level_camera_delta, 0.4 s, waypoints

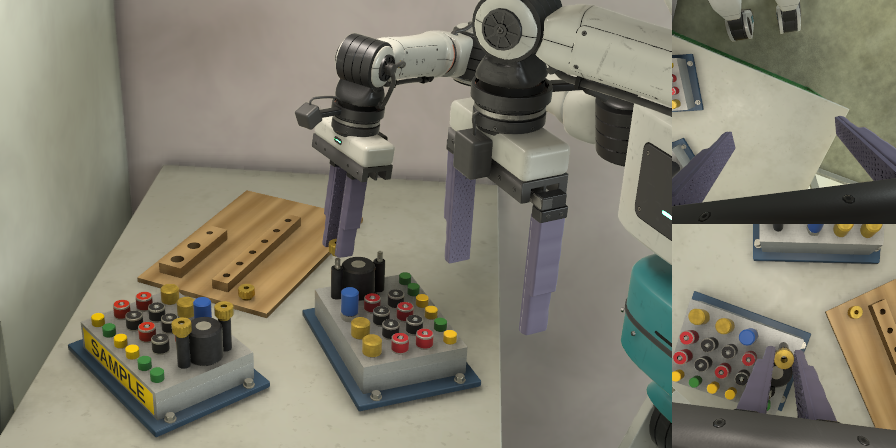R 11 751 1343, -12 99 -7, -51 0 86, 23. L 155 550 909, 0 100 0, 40 0 -91, 128. Base. Camera 894, 0 47 88, 100 -1 0

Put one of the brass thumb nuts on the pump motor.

R501503501500499500491 L500500500 B500500500
